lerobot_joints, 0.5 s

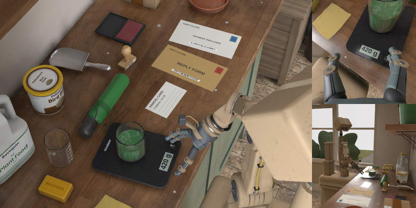R joints 55 -6 140 31 76 -49, 284 -39 64, 54 47 -70, 56 -82 -13, 106, tips 0 -61 122, 10 60 123, -10 60 123. Torso joints 387. Camera -20 675 1245, 28 -56 -78, -90 -44 -1
{"j1.pos": 55.1, "j2.pos": -5.7, "j3.pos": 140.0, "j4.pos": 30.7, "j5.pos": 76.3, "j6.pos": -49.2, "grip.pos": 100, "thumb_x.pos": 0.0, "thumb_y.pos": -61.1, "thumb_z.pos": 122.3, "index_x.pos": 9.7, "index_y.pos": 59.8, "index_z.pos": 123.3, "middle_x.pos": -9.7, "middle_y.pos": 59.8, "middle_z.pos": 123.3, "t1.pos": 387.1}

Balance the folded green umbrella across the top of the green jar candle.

{"j1.pos": 49.4, "j2.pos": -0.5, "j3.pos": 131.3, "j4.pos": 31.9, "j5.pos": 73.6, "j6.pos": -51.2, "grip.pos": 73, "thumb_x.pos": 0.0, "thumb_y.pos": -46.4, "thumb_z.pos": 122.6, "index_x.pos": 9.7, "index_y.pos": 43.3, "index_z.pos": 123.5, "middle_x.pos": -9.7, "middle_y.pos": 43.7, "middle_z.pos": 123.6, "t1.pos": 387.1}
